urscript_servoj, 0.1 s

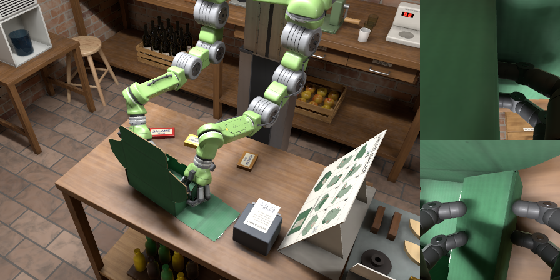R joints 0 4 77 22 48 -89 115, 684 -103 68, 47 37 -81, 10 -93 -36, 44, tips 19 -30 131, 18 30 130, -18 30 130, -18 -33 131. L joints -8 14 40 56 30 -100 -57, 686 111 10, 45 -5 -89, 11 99 0, 0, tips 18 9 129, 18 -5 129, -18 -7 129, -18 8 129. Torso joints 628. Base. Camera 1350 647 1071, -61 -41 -67, -55 83 -1
servoj([-0.0045, 0.0642, 1.3497, 0.3886, 0.8424, -1.5450, 2.0107]) # right
rq_move(166) # right
set_thumb([0.019, -0.030, 0.131]) # right
set_index([0.018, 0.030, 0.130]) # right
set_middle([-0.018, 0.030, 0.130]) # right
set_ring([-0.018, -0.033, 0.131]) # right
servoj([-0.1477, 0.2519, 0.7004, 0.9689, 0.5271, -1.7486, -0.9976]) # left
rq_move(255) # left
set_thumb([0.018, 0.009, 0.129]) # left
set_index([0.018, -0.005, 0.129]) # left
set_middle([-0.018, -0.007, 0.129]) # left
set_ring([-0.018, 0.008, 0.129]) # left
set_torso([0.628])
set_base([0.000, 0.000, 0.0000])

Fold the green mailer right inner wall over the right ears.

servoj([-0.0002, 0.0621, 1.3347, 0.3918, 0.8429, -1.5252, 1.9919]) # right
set_index([0.018, 0.030, 0.131]) # right
set_middle([-0.018, 0.031, 0.131]) # right
set_ring([-0.018, -0.030, 0.132]) # right
servoj([-0.1476, 0.2575, 0.6814, 0.9547, 0.5217, -1.7352, -1.0119]) # left
set_thumb([0.018, 0.002, 0.125]) # left
set_index([0.018, 0.007, 0.122]) # left
set_middle([-0.018, 0.007, 0.121]) # left
set_ring([-0.018, -0.007, 0.121]) # left
set_base([0.000, 0.000, 0.0001])
